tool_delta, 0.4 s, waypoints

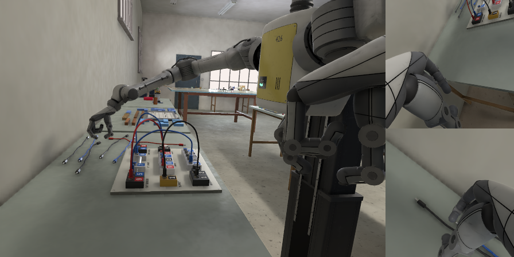R -390 283 1085, 11 97 -20, -90 1 -43, 12, tips 16 31 122, 18 71 124, 7 47 80, -11 44 71. L 145 97 255, 0 100 0, 81 0 -59, 12, tips 16 -31 122, 18 -71 123, 6 -47 80, -11 -44 71. Base. Camera 400, 1 20 98, 100 -5 0

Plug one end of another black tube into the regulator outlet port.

R541593593486549527501t500500500i500500500m500500499r500500500 L500500500500500500501t501500500i500500500m500500500r500500500 B500500500
